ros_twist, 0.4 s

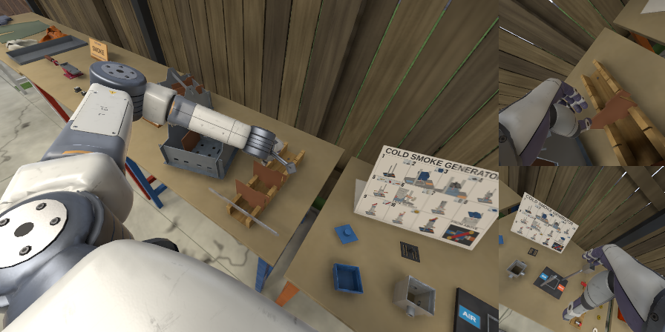R 363 -468 508, 0 0 -100, 100 0 0, 96, tips 15 -12 123, 21 106 124, 4 106 125, -13 107 122, -28 104 102. L 554 248 172, 6 25 -97, -99 10 -4, 18, tips 15 -31 124, 21 -63 125, 4 -63 126, -13 -64 122, -28 -66 109. Head 33 50. Camera 115 42 715, 54 35 -77, 54 -84 0

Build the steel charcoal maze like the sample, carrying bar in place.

right_twist: {linear: {x: 0.000, y: 0.000, z: 0.000}, angular: {x: 0.00, y: 0.00, z: 0.00}}
right_gripper: {position: 0.096}
right_thumb: {thumb_x: 0.000, thumb_y: 0.000, thumb_z: 0.000}
right_index: {index_x: 0.000, index_y: 0.000, index_z: 0.000}
right_middle: {middle_x: 0.000, middle_y: 0.000, middle_z: 0.000}
right_ring: {ring_x: 0.000, ring_y: 0.000, ring_z: 0.000}
right_little: {little_x: 0.000, little_y: 0.000, little_z: 0.000}
left_twist: {linear: {x: 0.001, y: -0.017, z: -0.114}, angular: {x: 0.01, y: 0.01, z: -0.09}}
left_gripper: {position: 0.018}
left_thumb: {thumb_x: 0.000, thumb_y: 0.000, thumb_z: 0.000}
left_index: {index_x: 0.000, index_y: 0.000, index_z: 0.000}
left_middle: {middle_x: 0.000, middle_y: 0.000, middle_z: 0.000}
left_ring: {ring_x: 0.000, ring_y: 0.000, ring_z: 0.000}
left_little: {little_x: 0.000, little_y: 0.000, little_z: 0.000}
head: {pan: 0.00, tilt: 0.00}
